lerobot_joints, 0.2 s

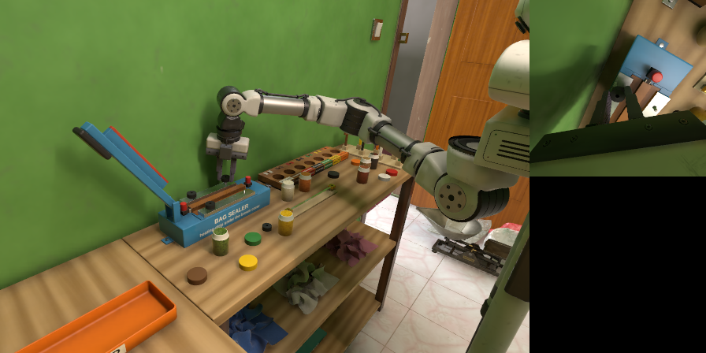R joints 24 101 -84 84 94 -94 -69, 806 184 93, 13 -1 -99, -76 -64 -9, 24. Torso joints 510. Base. Camera 149 743 495, 61 -67 -42, -73 -68 4
{"j1.pos": 23.8, "j2.pos": 101.4, "j3.pos": -84.2, "j4.pos": 83.9, "j5.pos": 94.1, "j6.pos": -93.8, "j7.pos": -69.4, "grip.pos": 22, "t1.pos": 510.5, "forward.pos": 0.0, "left.pos": 0.0, "turn_left.pos": 0.0}

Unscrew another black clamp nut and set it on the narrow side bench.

{"j1.pos": 23.8, "j2.pos": 101.3, "j3.pos": -84.1, "j4.pos": 83.9, "j5.pos": 94.1, "j6.pos": -93.8, "j7.pos": -70.1, "grip.pos": 19, "t1.pos": 510.6, "forward.pos": 0.0, "left.pos": -0.1, "turn_left.pos": 0.0}
